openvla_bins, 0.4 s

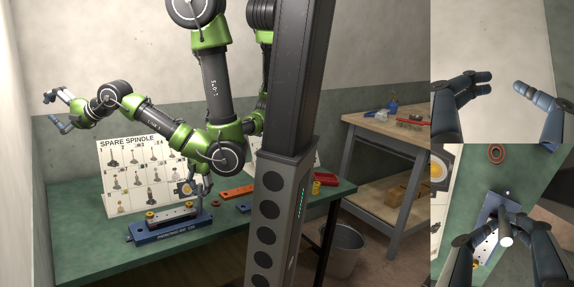R -59 183 1138, 0 94 34, 86 17 -48, 9, tips 0 -13 145, 12 13 147, -12 13 146. L -492 -104 896, -97 -16 19, -8 92 37, 32, tips 0 25 129, 12 -24 131, -12 -24 131. Base. Camera 1489, 4 -93 -37

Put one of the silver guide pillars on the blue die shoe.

128 129 128 128 128 128 0 128 128 128 128 128 128 128 128 128 128 128 128 128 128 128 65 128 128 128 128 128 128 128 128 128 128 128 128
